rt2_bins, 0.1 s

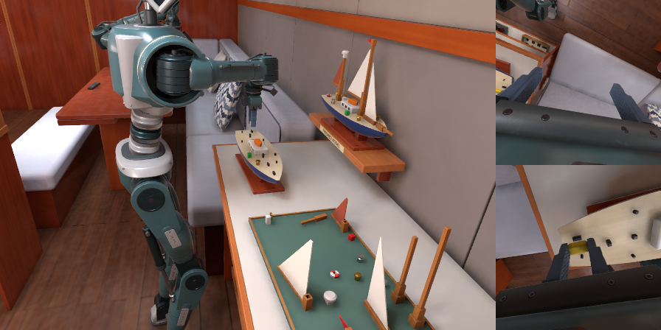R 425 149 141, 0 0 -100, -14 -99 0, 29. L 174 458 360, 1 -1 -100, 0 100 -1, 110. Base. Camera -106 -1139 629, 33 83 -44, 93 -36 2

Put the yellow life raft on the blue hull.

0 128 128 124 128 128 130 255 128 128 128 128 128 128 0 128 128 128
